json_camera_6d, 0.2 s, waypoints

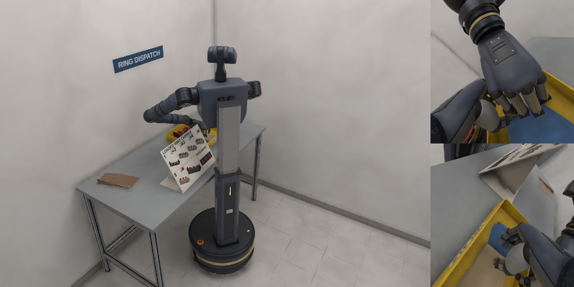R -63 -76 2412, 2 68 73, -53 63 -57, 28, tips 15 25 124, 21 69 125, 4 69 125, -13 68 122, -28 71 109. L -124 -96 2444, 17 74 65, -53 63 -58, 28, tips 15 -25 124, 21 -68 125, 4 -68 125, -12 -69 122, -28 -71 109. Base. Camera 1246, 0 -86 -51
{"right": {"position": [-0.063, -0.076, 2.412], "rotation": [0.847, 0.376, -0.376, -0.532, 0.626, -0.570], "gripper": 0.028, "thumb": [0.015, 0.025, 0.124], "index": [0.021, 0.069, 0.125], "middle": [0.004, 0.069, 0.125], "ring": [-0.013, 0.068, 0.122], "little": [-0.028, 0.071, 0.109]}, "left": {"position": [-0.124, -0.096, 2.444], "rotation": [0.833, 0.248, -0.495, -0.528, 0.625, -0.575], "gripper": 0.028, "thumb": [0.015, -0.025, 0.124], "index": [0.021, -0.068, 0.125], "middle": [0.004, -0.068, 0.125], "ring": [-0.012, -0.069, 0.122], "little": [-0.028, -0.071, 0.109]}, "base": [0.000, 0.000, 0.000]}

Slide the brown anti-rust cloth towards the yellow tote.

{"right": {"position": [-0.064, -0.086, 2.404], "rotation": [0.846, 0.376, -0.378, -0.533, 0.625, -0.570], "gripper": 0.028, "thumb": [0.015, 0.024, 0.125], "index": [0.022, 0.069, 0.126], "middle": [0.004, 0.069, 0.126], "ring": [-0.013, 0.069, 0.122], "little": [-0.028, 0.071, 0.109]}, "left": {"position": [-0.125, -0.106, 2.436], "rotation": [0.832, 0.247, -0.496, -0.528, 0.624, -0.576], "gripper": 0.029, "thumb": [0.015, -0.025, 0.124], "index": [0.021, -0.069, 0.125], "middle": [0.004, -0.068, 0.125], "ring": [-0.012, -0.069, 0.122], "little": [-0.027, -0.071, 0.109]}, "base": [0.000, 0.000, 0.000]}
